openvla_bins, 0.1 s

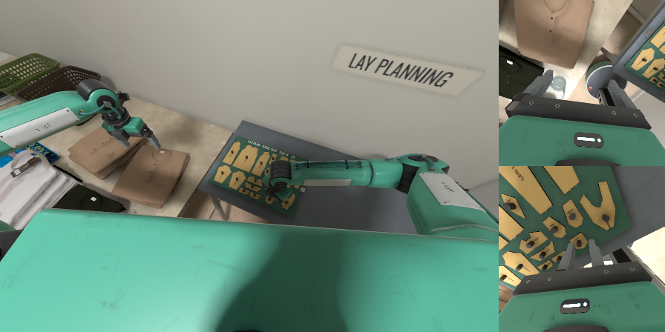R 103 131 722, 1 51 86, 67 63 -38, 28. L -406 -80 627, 0 52 86, 100 6 -4, 110. Base. Camera 746, 0 -52 -86

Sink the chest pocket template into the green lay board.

142 124 121 128 126 125 99 128 128 128 128 128 128 255 128 128 128
